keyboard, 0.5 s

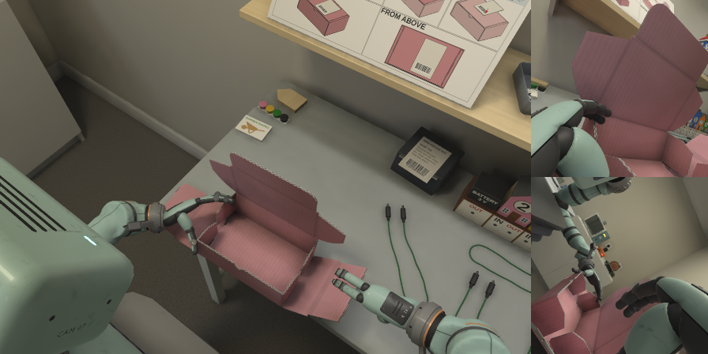R 155 690 220, -26 83 48, -77 -48 41, 66, tips 12 0 104, 18 78 105, 3 78 105. L -103 788 391, 82 23 -52, -56 20 -80, 81, tips 12 26 93, 18 -104 95, 3 -105 96. Base. Camera 1653, 0 83 55, 100 0 0

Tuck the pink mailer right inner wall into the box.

R> d47 f98 s3 i10 q3 j9 x1 middle 0 -1 0 L> d1 thumb 1 -1 2 index 0 5 3 middle 8 -1 1
